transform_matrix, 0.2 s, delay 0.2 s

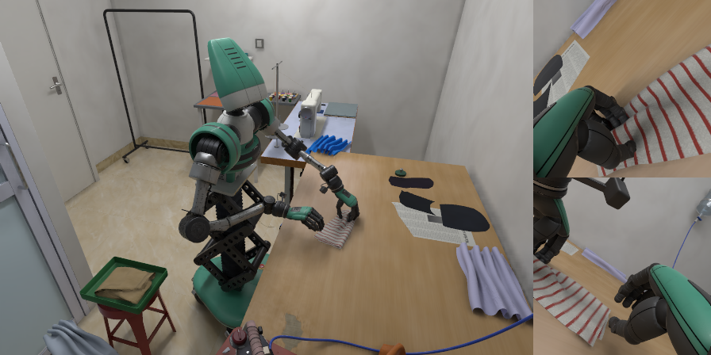R 438 -121 864, 68 1 -74, 74 0 68, 22, tips 15 28 124, 21 65 126, 4 65 126, -12 66 121, -27 67 109. L 533 44 816, 0 -1 -100, -98 18 0, 26, tips 16 -26 124, 21 -65 125, 4 -70 125, -13 -64 122, -28 -65 109. Base. Camera 616 -1192 1731, -30 81 -51, 94 34 -1
right matrix: -0.010 0.737 0.676 0.438 1.000 0.001 0.014 -0.121 0.009 0.676 -0.737 0.864; gripper: 0.022; thumb: 0.015 0.028 0.124; index: 0.021 0.065 0.126; middle: 0.004 0.065 0.126; ring: -0.012 0.066 0.121; little: -0.027 0.067 0.109
left matrix: -0.183 -0.983 0.000 0.533 -0.983 0.183 -0.006 0.044 0.006 -0.001 -1.000 0.816; gripper: 0.026; thumb: 0.016 -0.026 0.124; index: 0.021 -0.065 0.125; middle: 0.004 -0.070 0.125; ring: -0.013 -0.064 0.122; little: -0.028 -0.065 0.109
base: 0.000 0.000 0.000

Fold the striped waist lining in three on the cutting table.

right matrix: -0.010 0.736 0.677 0.439 1.000 0.001 0.013 -0.121 0.009 0.677 -0.735 0.864; thumb: 0.015 0.028 0.125; ring: -0.013 0.065 0.121; little: -0.028 0.067 0.110
left matrix: -0.182 -0.983 -0.014 0.535 -0.983 0.183 -0.005 0.044 0.007 0.013 -1.000 0.816; thumb: 0.015 -0.026 0.124; index: 0.021 -0.064 0.125; middle: 0.004 -0.069 0.125; ring: -0.013 -0.062 0.122; little: -0.028 -0.064 0.109
